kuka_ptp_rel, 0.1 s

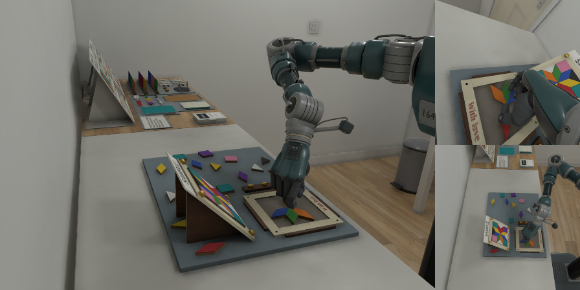R joints 86 58 -108 131 53 -45 43, 403 -60 860, -7 2 -100, 70 71 -3, 19, tips 17 23 106, 17 70 107, 6 44 74, -10 40 66, -22 40 58. Torso joints 662. Base. Camera 812 570 1287, -30 -88 -37, -95 31 2

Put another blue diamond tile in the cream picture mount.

PTP_REL {A1 2.57, A2 2.48, A3 -2.01, A4 -1.50, A5 3.50, A6 2.08, A7 -4.37}
GRIP(19.3)
SET_torso({t1 -1.5})
